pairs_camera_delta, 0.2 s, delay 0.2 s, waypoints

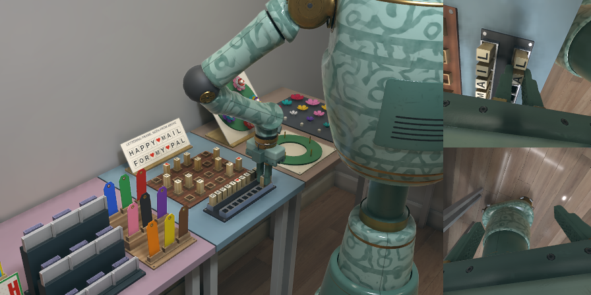R 626 -8 1749, -1 87 49, 99 6 -8, 110. L 127 95 1648, -1 87 49, 75 33 -57, 15. Base. Camera 924, 1 -87 -49

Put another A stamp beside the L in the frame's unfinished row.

R: position x=+0 y=-1 z=+0 | L: position x=+0 y=+3 z=+2 rotation rx=-0.2 ry=-0.1 rz=-0.1 grip=+17 | base forward=+0 left=+0 turn_left=+0.0
